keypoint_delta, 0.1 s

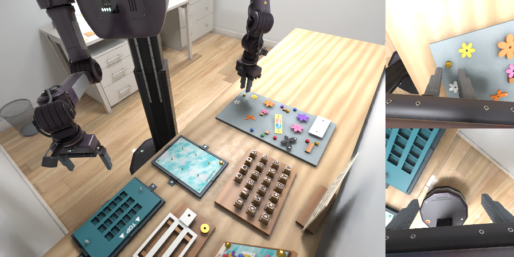R -348 536 373, 0 100 0, -100 0 0, 110. L 211 584 812, 0 100 0, 50 0 -86, 26. Base. Camera 646, -4 72 69, 100 5 0

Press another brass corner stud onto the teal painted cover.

R500500500501500500501500500 L502513503501500500501500500 B500500500
